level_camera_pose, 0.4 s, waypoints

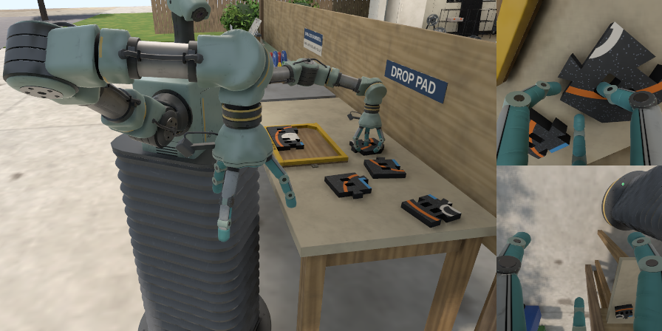R -12 340 524, 0 100 0, 37 0 93, 142, tips 0 -82 147, 71 41 147, -71 41 147. L 484 620 1383, -2 100 -9, 21 10 97, 59, tips 0 37 147, 33 -19 147, -32 -19 147. Base. Camera 1498, -1 45 89, 100 2 0
R497585381500600500537500593142t500500500i500500500m500500500 L621655596498600491521510597059t500500500i500500500m500500500 B500500500

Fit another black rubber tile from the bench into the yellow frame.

L621657596498600490521510597033t500495500i491505500m509505500
